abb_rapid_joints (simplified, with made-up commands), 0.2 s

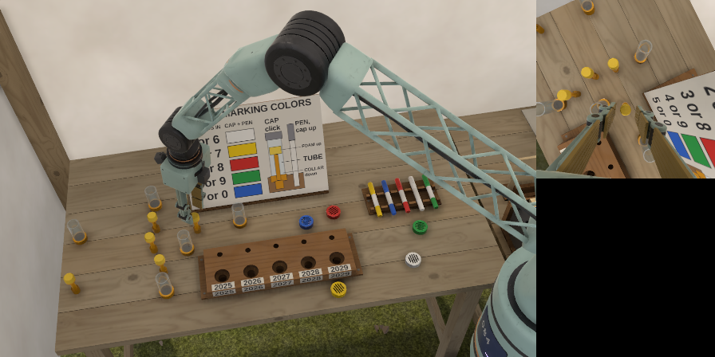R joints 34 58 83 0 34 0, 803 -527 111, 7 -5 -100, -56 -83 0, 48. Torso joints 290. Base. Camera 656 580 1540, -4 -64 -77, -99 14 -6
MoveAbsJ [34.3,58.1,82.8,0.0,34.2,-0.1], v10, fine, tool0;
g_MoveTo 48.0;
Set_torso [290.4];
Set_base [0.0,0.0,0.0];

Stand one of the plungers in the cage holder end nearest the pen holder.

MoveAbsJ [34.3,59.3,82.7,0.0,33.1,0.0], v100, fine, tool0;
Set_base [0.1,0.0,0.0];
